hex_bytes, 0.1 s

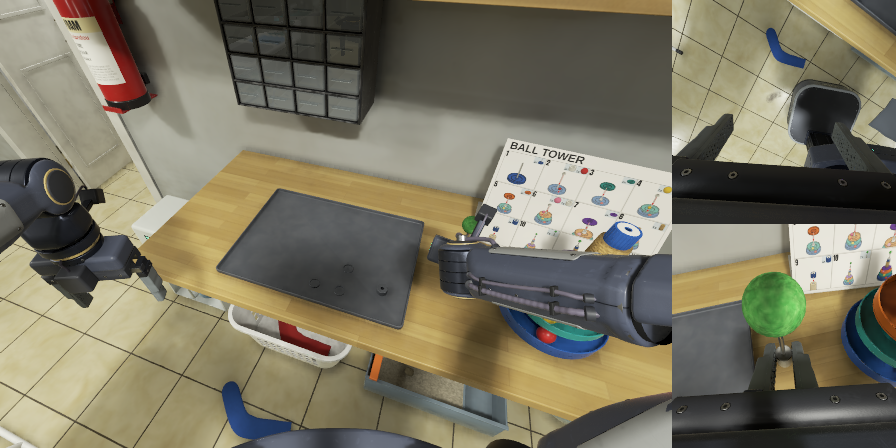R 263 497 415, 35 64 68, 88 1 -47, 16. L -355 441 273, 0 100 0, 100 0 10, 110. Base. Head 0 45. Camera 691, 0 71 71, 100 0 0

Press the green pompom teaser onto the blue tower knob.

8CE8E77CD7BC7F9843FFF800800800800800800000800800800800800
